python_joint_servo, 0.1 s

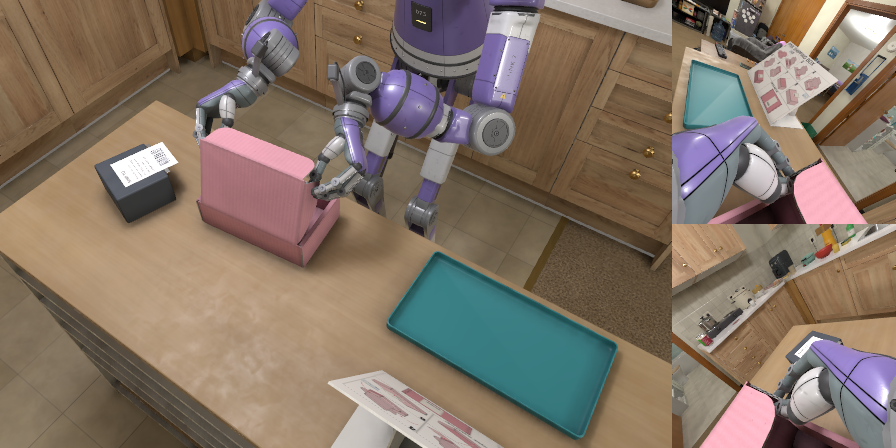R joints 49 28 -38 115 -9 -78 133, 595 -130 157, 76 46 -45, 45 -88 -15, 0, tips 15 40 125, 22 53 125, 4 54 125, -12 53 121. L joints 50 15 -45 114 -26 -97 140, 567 92 158, 85 -27 -45, -22 -96 16, 0, tips 15 -38 125, 21 -52 124, 4 -53 125, -13 -52 121. Torso joints 473. Base. Camera 1065 487 864, -50 -36 -79, -58 82 0
right.servo_j([0.855, 0.480, -0.657, 1.999, -0.160, -1.368, 2.320])
right.gripper.move(0.000)
right.move_thumb(0.015, 0.040, 0.125)
right.move_index(0.022, 0.053, 0.125)
right.move_middle(0.004, 0.054, 0.125)
right.move_ring(-0.012, 0.053, 0.121)
left.servo_j([0.875, 0.268, -0.787, 1.982, -0.462, -1.690, 2.446])
left.gripper.move(0.000)
left.move_thumb(0.015, -0.038, 0.125)
left.move_index(0.021, -0.052, 0.124)
left.move_middle(0.004, -0.053, 0.125)
left.move_ring(-0.013, -0.052, 0.121)
torso.move(0.473)
base.move(0.000, 0.000, 0.000)

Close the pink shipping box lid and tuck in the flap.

right.servo_j([0.819, 0.431, -0.652, 1.998, -0.238, -1.380, 2.401])
right.move_thumb(0.016, 0.062, 0.116)
right.move_index(0.020, 0.042, 0.120)
right.move_middle(0.004, 0.048, 0.123)
right.move_ring(-0.012, 0.050, 0.119)
left.servo_j([0.854, 0.221, -0.788, 1.957, -0.523, -1.696, 2.527])
left.gripper.move(0.001)
left.move_thumb(0.016, -0.061, 0.115)
left.move_index(0.020, -0.045, 0.121)
left.move_middle(0.005, -0.044, 0.121)
left.move_ring(-0.012, -0.050, 0.121)
